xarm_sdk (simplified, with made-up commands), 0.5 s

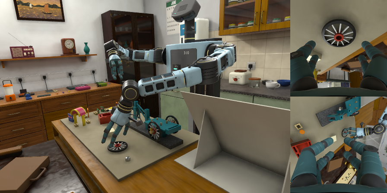R 446 -191 285, 22 63 -75, 28 69 66, 21, tips 18 -19 131, 19 19 131, -19 19 131, -19 -19 131. L 638 67 65, 20 -36 -91, 87 49 0, 98, tips 19 57 131, 19 -57 131, -19 -57 131, -19 57 131. Base. Camera 979 729 404, -60 -77 -23, -78 62 -6
right.set_servo_cartesian([446.0, -191.2, 284.9, 138.3, -1.3, 159.4])
right.set_gripper_position(162)
right.move_thumb(18.3, -18.6, 131.0)
right.move_index(18.6, 18.9, 131.2)
right.move_middle(-18.6, 19.0, 131.2)
right.move_ring(-18.6, -18.9, 131.0)
left.set_servo_cartesian([637.7, 67.1, 64.9, -179.8, 24.1, 119.5])
left.set_gripper_position(749)
left.move_thumb(18.6, 57.2, 131.2)
left.move_index(18.6, -57.3, 131.1)
left.move_middle(-18.6, -57.4, 131.1)
left.move_ring(-18.6, 57.0, 131.4)
base.move(0.0, 0.0, 0.0)

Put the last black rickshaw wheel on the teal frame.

right.set_servo_cartesian([448.2, -186.6, 279.8, 137.7, -2.8, 157.5])
right.set_gripper_position(163)
right.move_thumb(18.3, -18.7, 131.0)
right.move_index(18.6, 19.0, 131.1)
right.move_middle(-18.6, 19.1, 131.1)
right.move_ring(-18.6, -18.7, 131.0)
left.set_servo_cartesian([637.5, 67.1, 64.6, -179.8, 24.2, 119.1])
left.set_gripper_position(753)
left.move_thumb(18.6, 57.4, 131.2)
left.move_index(18.6, -57.7, 131.1)
left.move_middle(-18.6, -57.8, 131.1)
left.move_ring(-18.6, 57.4, 131.3)
base.move(0.0, 0.3, 0.0)
